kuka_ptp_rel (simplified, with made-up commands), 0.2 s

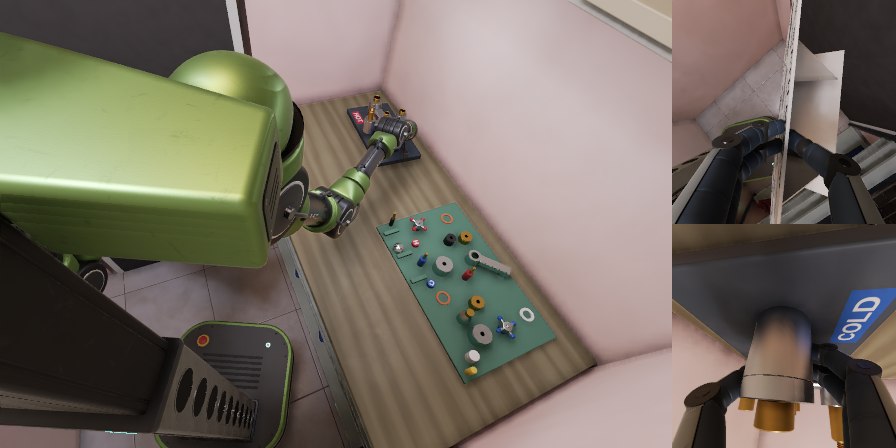R joints 29 31 68 -12 -39 -118, 751 -545 906, 66 9 -75, -29 95 -14, 31, tips 0 -23 143, 12 25 146, -12 24 146. L joints -8 -4 143 -5 -103 160, 406 223 978, -4 29 -96, 94 -32 -13, 0, tips 0 8 145, 12 -6 145, -12 -6 146. Torso joints 608. Base. Camera -176 -321 1671, 56 -4 -82, 5 -100 8

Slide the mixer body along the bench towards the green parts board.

R: PTP_REL {A1 1.45, A2 -3.43, A3 5.39, A4 3.95, A5 -1.65, A6 -4.50}
R: GRIP(15.8)
L: PTP_REL {A1 0.05, A2 0.07, A3 -0.13, A4 0.04, A5 0.03, A6 -0.02}
